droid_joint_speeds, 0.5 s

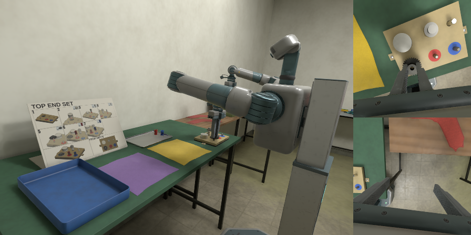R joints 114 64 -99 86 -81 103 -158, 589 -520 232, 0 0 -100, 0 -100 0, 128. L joints 100 5 -101 114 -86 77 -79, 432 -78 59, 0 0 -100, -11 -99 0, 24. Torso joints 635. Base. Camera -190 1039 448, 63 -74 -23, -74 -66 8

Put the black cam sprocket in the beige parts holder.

[0.00, 0.00, 0.00, 0.00, 0.00, 0.00, 0.00, 0.00, -0.03, 0.00, -0.03, 0.00, -0.05, -0.02, 0.01, 0.89, 0.000, 0.000, 0.000, 0.000]
